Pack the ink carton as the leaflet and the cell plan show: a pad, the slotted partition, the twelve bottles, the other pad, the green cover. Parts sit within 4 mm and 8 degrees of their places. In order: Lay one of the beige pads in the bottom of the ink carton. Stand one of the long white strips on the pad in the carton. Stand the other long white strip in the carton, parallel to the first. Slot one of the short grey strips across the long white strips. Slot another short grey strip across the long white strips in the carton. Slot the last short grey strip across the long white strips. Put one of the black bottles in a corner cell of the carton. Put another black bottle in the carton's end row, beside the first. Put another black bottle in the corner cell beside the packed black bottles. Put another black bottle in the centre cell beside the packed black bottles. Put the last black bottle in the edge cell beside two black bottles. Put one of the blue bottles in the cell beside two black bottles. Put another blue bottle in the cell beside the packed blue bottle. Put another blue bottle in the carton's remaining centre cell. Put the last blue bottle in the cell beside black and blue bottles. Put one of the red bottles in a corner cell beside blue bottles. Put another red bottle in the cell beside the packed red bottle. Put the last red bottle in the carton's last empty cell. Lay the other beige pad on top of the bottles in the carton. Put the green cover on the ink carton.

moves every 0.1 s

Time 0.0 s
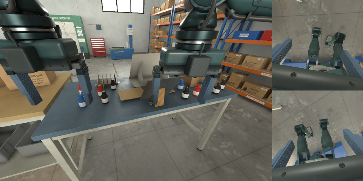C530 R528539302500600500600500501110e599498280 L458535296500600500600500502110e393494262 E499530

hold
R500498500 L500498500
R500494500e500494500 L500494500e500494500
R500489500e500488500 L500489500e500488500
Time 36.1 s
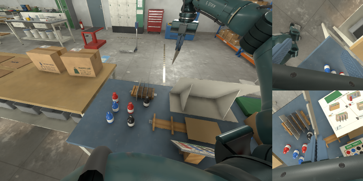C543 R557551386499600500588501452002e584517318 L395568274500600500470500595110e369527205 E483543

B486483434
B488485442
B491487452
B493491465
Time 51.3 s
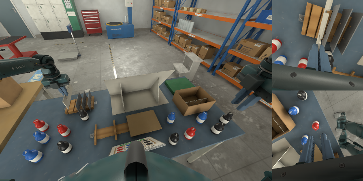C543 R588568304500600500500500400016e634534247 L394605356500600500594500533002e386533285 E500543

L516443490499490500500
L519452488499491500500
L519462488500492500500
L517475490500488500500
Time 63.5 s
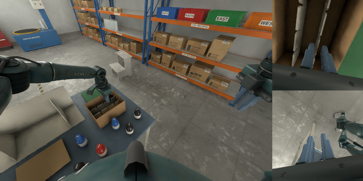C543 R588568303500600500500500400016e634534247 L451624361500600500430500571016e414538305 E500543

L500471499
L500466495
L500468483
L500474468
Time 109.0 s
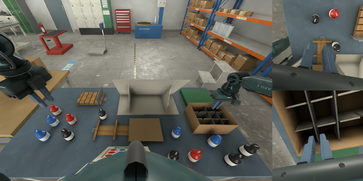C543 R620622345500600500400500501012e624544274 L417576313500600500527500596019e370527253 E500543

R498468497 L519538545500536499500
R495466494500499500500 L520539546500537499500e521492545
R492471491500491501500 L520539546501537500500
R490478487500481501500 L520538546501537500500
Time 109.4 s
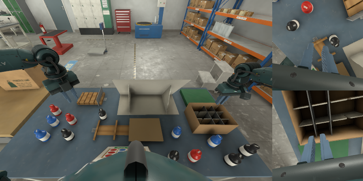C543 R618609342500600500400500492012e627540269 L425592333499600499573501569019e379524273 E500543

R485477480499473500500 L520538547501537499500
R479471474499468500500 L520538546501536499500
R475466470500466500500 L519538545501535499500
R475465468500465500500 L518535542501533499500
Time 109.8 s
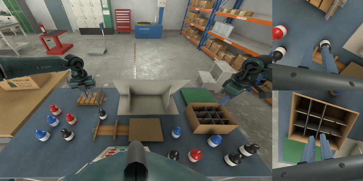C543 R609596330501600501415501448012e631537260 L433608353500600499597500523019e392531291 E500543

R475466468499465501500 L514527533501526500500
R474466468498465501500 L510518523501518500500
R474465468499464500500 L505509512501509500500
R474465468499464500500 L501503504501503500500
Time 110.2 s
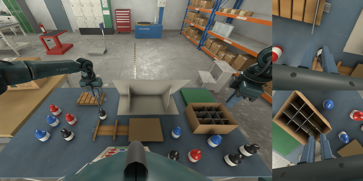C543 R598582316501600501453501412012e634536251 L436615361500600499600500501019e402537299 E500543

R475466468499465501500
R476468470499467501500
R481474476499473500500e499492496
R486482483499481500500e500493498
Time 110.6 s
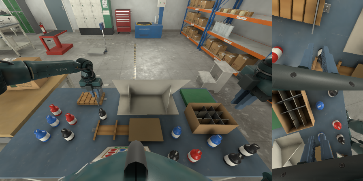C543 R590570306501600501492501400012e634534248 L436615361500600500600500500019e402537299 E500543

R492490491499490501500
hold
R500500500499500500500
hold
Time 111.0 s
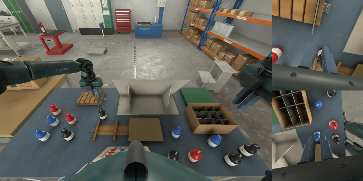C543 R588568303500600500500500400012e634533247 L436615361500600500600500500019e402537299 E500543

L499501501
L496507508
L492513515
R500500501 L490517518
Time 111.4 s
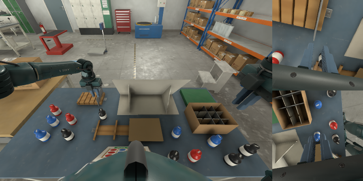C543 R588568303500600500500500400012e634533248 L434618365500600499600500500019e404540300 E500543

L491518517
L495518511
L498517505501500500500
L499516501
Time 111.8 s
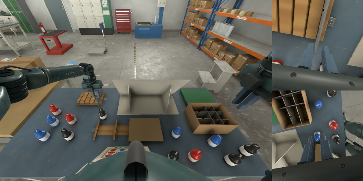C543 R588568303500600500500500400012e634533248 L432625369500600500600500500019e409545302 E500543

L499515500
L500509500
hold
L500500500
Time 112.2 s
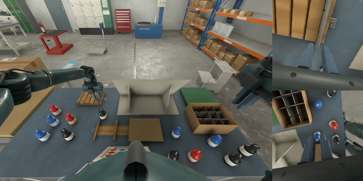C543 R588568303500600500500500400012e634533248 L432629369500600500600500500019e410548303 E500543

L500500500500500500496
hold
L500500500500500500496
hold
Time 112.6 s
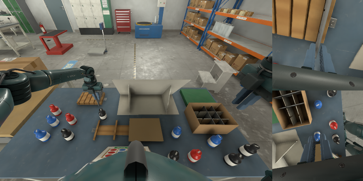C543 R588568303500600500500500400012e634533248 L432629369500600500600500500011e410548303 E500543

L500500500500500500497
hold
L500500500500500500497
hold
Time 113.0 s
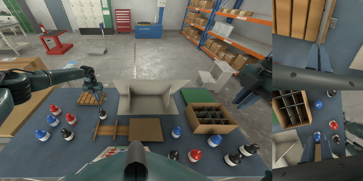C543 R588568303500600500500500400012e634533248 L432629369500600500600500500002e410548303 E500543

hold
hold
L500490500
L500480500
L501472498e493480498
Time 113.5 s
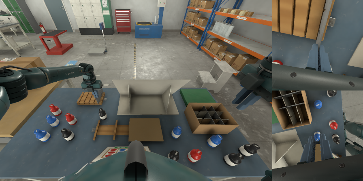C543 R588568303500600500500500400012e634533248 L432624369500600500600500501002e409545302 E500543

L501468495500499500500
L504465484501497501500
L509466471501494501500
L515466458500492498500
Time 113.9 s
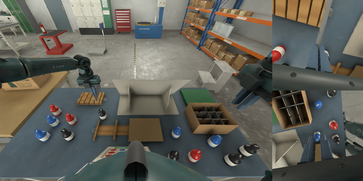C543 R588568303500600500500500400012e634533248 L434611362499600502600501505002e401535298 E500543

L522468450497490493500
L528474444494488485500
L535480443492487479500e471497472
L544484449492488478500
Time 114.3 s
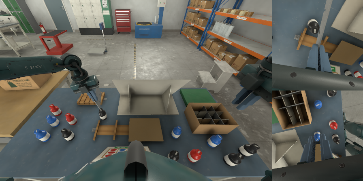C543 R588568303500600500500500400012e634533248 L448599337522597496595480524002e388530286 E500543

L554486458493488481500
L560489469496489491500
L562492478499490502500e527485525
L563494485501491508500e545478536
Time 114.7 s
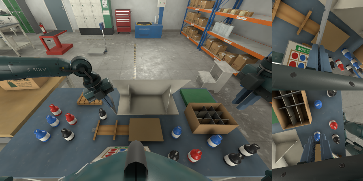C543 R588568304500600500500500400012e634533248 L470595326531595496588472538002e391527289 E500543

L564495489501491509500e555478537
L564496492501491509500e565481535
L563497495500491509500e572483529
L563498496500490510500
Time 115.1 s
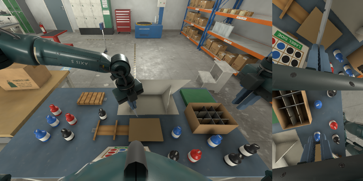C543 R588568303500600500500500400012e634533248 L500593322515599501585486551002e418519304 E500543

L563499496500489510500
L563500496499490508500
L559503496498492507500
L546504497498494505500
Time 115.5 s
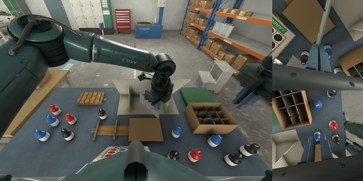C543 R588568303500600500500500400012e634533248 L526594321502600501578498562002e451518308 E500543

L531504499499495503500
L515502500500497502500
L505501500500499500500
hold
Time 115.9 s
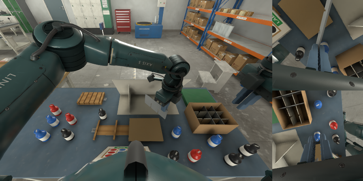C543 R588568304500600500500500400012e634533248 L532595321500600500576500566002e461521307 E500543

hold
L499500500500500500500
B499497497
B498491491
